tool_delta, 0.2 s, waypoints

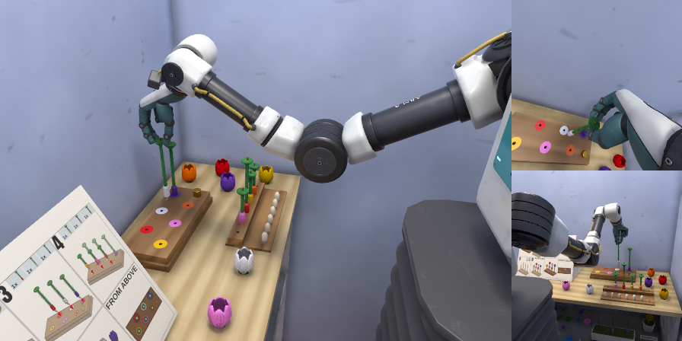R -212 365 815, 0 100 0, -88 0 48, 21, tips 15 28 125, 24 64 126, 6 64 126, -10 41 62, -22 39 56. Base. Camera 597, 1 48 88, 100 -3 0

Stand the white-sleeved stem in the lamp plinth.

R512507511500500499485t500504499i500498500m500498499r500500500l500500500
